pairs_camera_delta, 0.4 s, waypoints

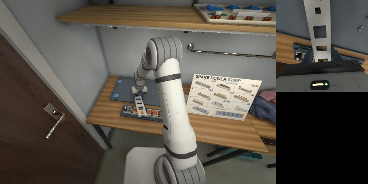R 4 65 846, -5 80 60, 98 -7 17, 57. Base. Camera 726, 0 -67 -74

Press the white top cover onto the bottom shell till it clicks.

position x=+3 y=-30 z=-33 rotation rx=+5.2 ry=+0.6 rz=-4.6 grip=-10
